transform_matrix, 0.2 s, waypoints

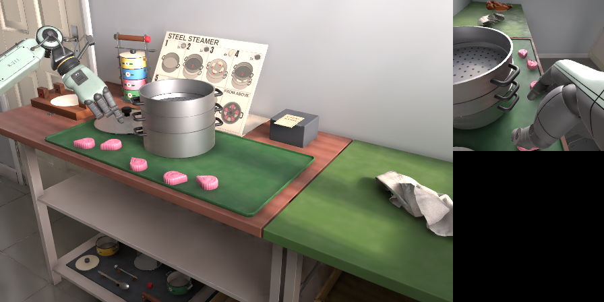R 453 -243 119, 43 -23 -87, -57 -82 -6, 41, tips 20 15 149, 20 96 150, 8 53 89, -14 48 79. Camera -498 -1016 558, 83 36 -43, 40 -92 1
matrix: 0.706 -0.566 0.426 0.453 -0.518 -0.823 -0.234 -0.243 0.483 -0.055 -0.874 0.119; gripper: 0.041; thumb: 0.020 0.015 0.149; index: 0.020 0.096 0.150; middle: 0.008 0.053 0.089; ring: -0.014 0.048 0.079

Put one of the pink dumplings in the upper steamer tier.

matrix: 0.781 -0.495 0.381 0.453 -0.456 -0.869 -0.194 -0.226 0.426 -0.022 -0.904 0.079; gripper: 0.038; thumb: 0.020 0.018 0.149; index: 0.020 0.095 0.150; middle: 0.008 0.053 0.090
